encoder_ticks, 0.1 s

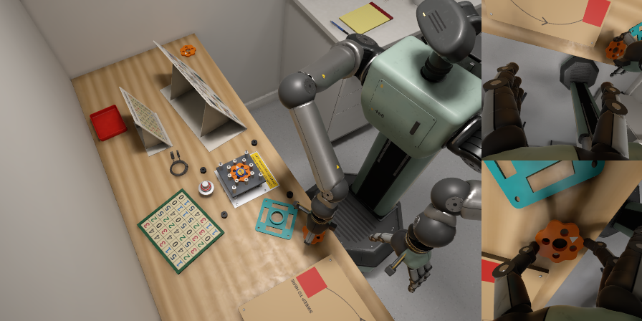R joints 111 -6 -126 95 -51 20 -10, 463 54 31, -4 -1 -100, -94 -34 4, 71, tips 0 -46 145, 23 104 128, 0 43 147, -23 103 128. L joints 151 47 -132 120 -78 36 -118, 440 283 277, 0 0 -100, 0 -100 0, 126, tips 0 76 145, 23 -74 147, 0 -74 147, -23 -74 147. Torso joints 698. Base. Camera 888 263 1222, -29 -43 -86, -80 61 -4
3312,1985,615,3125,1469,2276,1931,71,0,-46,145,23,104,128,0,43,147,-23,103,128,3762,2584,549,3414,1163,2457,706,126,0,76,145,23,-74,147,0,-74,147,-23,-74,147,698,0,0,2048

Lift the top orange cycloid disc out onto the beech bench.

3295,1981,606,3117,1476,2262,1923,56,0,-36,145,23,104,128,0,29,146,-23,104,128,3762,2584,549,3414,1163,2457,706,126,0,76,145,23,-74,147,0,-74,147,-23,-74,147,698,0,0,2048
